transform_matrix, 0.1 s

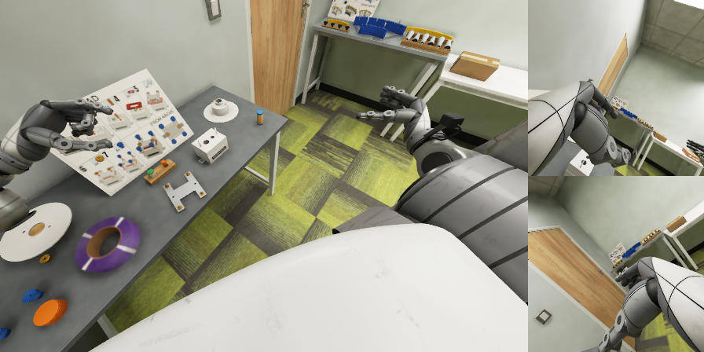R 378 -478 326, 94 30 -17, 31 -95 7, 104, tips 9 -10 133, 25 112 135, 7 113 135, -11 113 131. L 526 156 360, -17 -95 -27, -89 26 -38, 39, tips 12 -10 134, 16 -82 136, 7 -47 80, -11 -44 72. Base. Head -25 57. Camera 116 -30 612, 50 -23 -83, -42 -91 0
right matrix: 0.144 0.312 0.939 0.378 0.116 -0.948 0.298 -0.478 0.983 0.066 -0.172 0.326; gripper: 0.104; thumb: 0.009 -0.010 0.133; index: 0.025 0.112 0.135; middle: 0.007 0.113 0.135; ring: -0.011 0.113 0.131
left matrix: -0.430 -0.887 -0.168 0.526 -0.172 0.264 -0.949 0.156 0.886 -0.379 -0.266 0.360; gripper: 0.039; thumb: 0.012 -0.010 0.134; index: 0.016 -0.082 0.136; middle: 0.007 -0.047 0.080; ring: -0.011 -0.044 0.072
base: 0.000 0.000 0.000
head: -0.430 0.987

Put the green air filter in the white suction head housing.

right matrix: 0.144 0.313 0.939 0.378 0.116 -0.948 0.298 -0.478 0.983 0.066 -0.172 0.326
left matrix: -0.487 -0.742 -0.460 0.510 -0.088 0.566 -0.820 0.168 0.869 -0.359 -0.341 0.344; gripper: 0.029; thumb: 0.014 -0.020 0.134; index: 0.016 -0.080 0.136
base: 0.000 0.000 0.001
